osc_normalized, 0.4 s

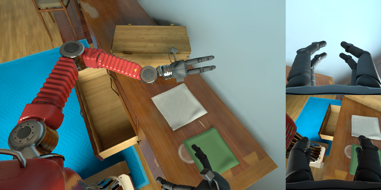R 446 -18 963, -17 73 -66, 97 23 1, 126, tips 18 -74 147, 18 74 147, -18 74 147, -18 -74 147. L 729 250 1033, 92 -33 21, -37 -53 76, 36, tips 18 26 146, 18 -26 147, -18 -26 147, -18 26 147. Camera 315 -26 1489, 22 48 -85, 90 -43 0

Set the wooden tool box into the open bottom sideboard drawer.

[-0.002, -0.009, 0.002, 0.000, 0.016, -0.008, -1.00, 0.000, 0.000, 0.000, 0.000, 0.000, 0.000, 0.000, 0.000, 0.000, 0.000, 0.000, 0.000, 0.173, -0.115, 0.035, -0.254, -0.108, 0.348, 0.42, 0.000, 0.000, 0.000, 0.000, 0.000, 0.000, 0.000, 0.000, 0.000, 0.000, 0.000, 0.000]
